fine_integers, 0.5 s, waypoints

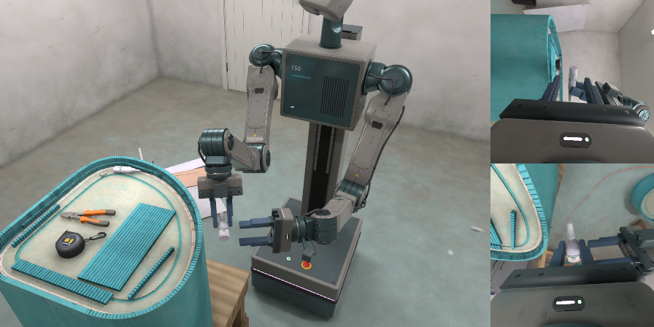R 758 -49 1012, 35 23 -91, -56 83 0, 27. L 764 15 1004, 56 -83 4, -9 -1 100, 46. Camera 1353 326 1700, -72 -37 -58, -45 89 -1
75810,-4920,101158,-7931,25990,1702,2658,76360,1536,100379,15061,3934,5335,4629

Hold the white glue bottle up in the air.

75800,-4909,101184,-7932,25984,1702,0,78685,-1535,100830,15187,3781,5324,4629
